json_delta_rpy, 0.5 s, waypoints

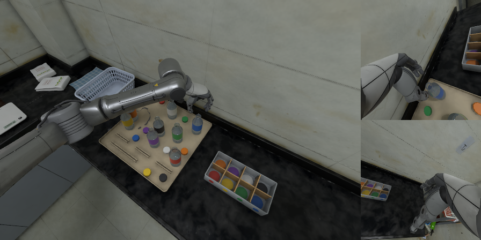R 631 -151 1206, 0 0 -100, 100 0 0, 104, tips 9 -10 133, 25 112 135, 7 113 135, -11 113 131. L 774 408 933, 0 0 -100, -94 33 0, 52, tips 13 -17 134, 25 -85 136, 7 -85 135, -11 -43 72. Base. Camera 451 71 1470, 33 50 -80, 81 -58 -3

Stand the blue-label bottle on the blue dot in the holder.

{"right": {"position": {"x": -0.1, "y": 0.0, "z": 0.1}, "rotation": {"roll": 0.1, "pitch": 0.0, "yaw": 0.0}}, "left": {"position": {"x": 0.0, "y": -0.2, "z": -19.9}, "rotation": {"roll": 0.1, "pitch": -0.1, "yaw": 0.0}, "grip": 0.41, "thumb": {"thumb_x": 1.0, "thumb_y": -5.0, "thumb_z": 0.0}, "index": {"index_x": 0.0, "index_y": 6.8, "index_z": 0.0}, "middle": {"middle_x": 0.0, "middle_y": 6.1, "middle_z": 0.0}, "ring": {"ring_x": 0.0, "ring_y": -0.3, "ring_z": 0.4}}}
